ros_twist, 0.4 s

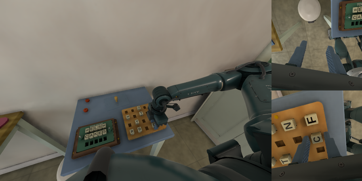R 322 -194 39, -2 0 -100, -100 0 2, 32. L 342 335 283, 0 1 -100, -32 -95 -1, 44. Base. Camera 110 -25 496, 72 -22 -65, -29 -96 0

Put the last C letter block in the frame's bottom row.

right_twist: {linear: {x: 0.000, y: 0.001, z: -0.001}, angular: {x: 0.00, y: -0.01, z: 0.01}}
right_gripper: {position: 0.015}
left_twist: {linear: {x: 0.000, y: 0.000, z: 0.000}, angular: {x: 0.00, y: 0.00, z: 0.00}}
left_gripper: {position: 0.044}
cmd_vel: {linear: {x: 0.000, y: 0.000}, angular: {z: 0.000}}
